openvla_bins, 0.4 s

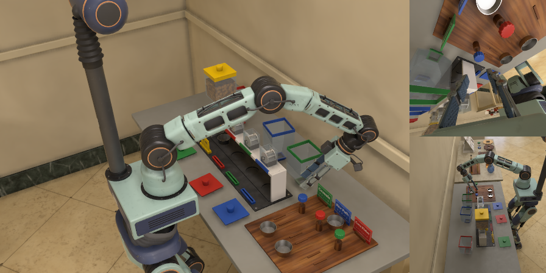R 357 147 1575, -54 61 58, -21 57 -79, 51. Base. Camera 1945, -8 -82 -57

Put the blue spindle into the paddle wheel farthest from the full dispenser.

147 163 130 135 130 160 103 128 128 128
